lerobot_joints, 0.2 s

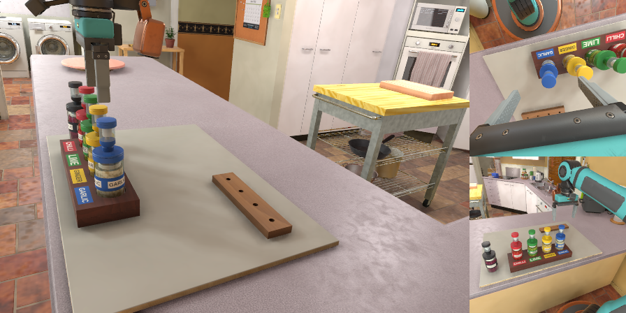R joints -19 -21 96 0 105 15, 393 113 272, 0 0 -100, -7 100 0, 110. Camera 345 -563 432, 42 82 -40, 90 -42 9
{"j1.pos": -18.9, "j2.pos": -20.8, "j3.pos": 95.8, "j4.pos": -0.1, "j5.pos": 104.8, "j6.pos": 14.6, "grip.pos": 100}

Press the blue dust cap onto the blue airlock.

{"j1.pos": -20.5, "j2.pos": -22.4, "j3.pos": 92.4, "j4.pos": 0.0, "j5.pos": 110.0, "j6.pos": 16.2, "grip.pos": 100}
